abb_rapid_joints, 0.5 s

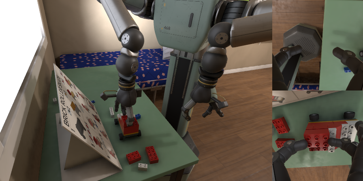R joints 104 -1 -125 83 -55 17 -61, 541 28 99, 1 2 -100, -55 -84 -2, 37, tips 0 -28 128, 23 78 145, 0 27 131, -23 78 145. L joints 108 55 -120 133 -72 -2 -48, 380 253 132, 0 0 -100, 83 -55 0, 58, tips 0 39 136, 23 -100 131, 0 -37 137, -23 -102 129. Torso joints 682. Base. Camera 927 355 530, -70 -51 -50, -62 79 5
T_ROB_R: MoveAbsJ [104.3,-1.1,-125.2,82.9,-54.9,17.4,-61.3], vmax, fine, tool0;
T_ROB_R: g_MoveTo 36.8;
T_ROB_R: Set_thumb [0.0,-27.6,128.5];
T_ROB_R: Set_index [23.0,78.0,145.2];
T_ROB_R: Set_middle [0.0,26.9,131.3];
T_ROB_R: Set_ring [-23.0,77.9,145.2];
T_ROB_L: MoveAbsJ [108.1,54.8,-119.8,133.2,-72.3,-2.4,-48.2], vmax, fine, tool0;
T_ROB_L: g_MoveTo 58.0;
T_ROB_L: Set_thumb [0.0,38.5,135.6];
T_ROB_L: Set_index [23.0,-100.3,131.2];
T_ROB_L: Set_middle [0.0,-37.2,137.0];
T_ROB_L: Set_ring [-23.0,-102.4,129.1];
Set_torso [681.9];
Set_base [0.0,0.0,0.0];

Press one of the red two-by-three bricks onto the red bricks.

T_ROB_R: MoveAbsJ [102.6,-1.4,-126.1,81.8,-54.0,16.6,-61.8], vmax, fine, tool0;
T_ROB_R: g_MoveTo 22.6;
T_ROB_R: Set_thumb [0.0,-16.2,124.3];
T_ROB_R: Set_index [23.0,78.4,145.0];
T_ROB_R: Set_middle [0.0,5.7,121.1];
T_ROB_R: Set_ring [-23.0,77.6,145.4];
T_ROB_L: MoveAbsJ [108.1,54.6,-119.7,132.9,-72.3,-2.2,-48.4], vmax, fine, tool0;
T_ROB_L: g_MoveTo 58.3;
T_ROB_L: Set_thumb [0.0,37.8,135.4];
T_ROB_L: Set_index [23.0,-103.4,128.3];
T_ROB_L: Set_middle [0.0,-37.9,137.2];
T_ROB_L: Set_ring [-23.0,-102.5,129.0];
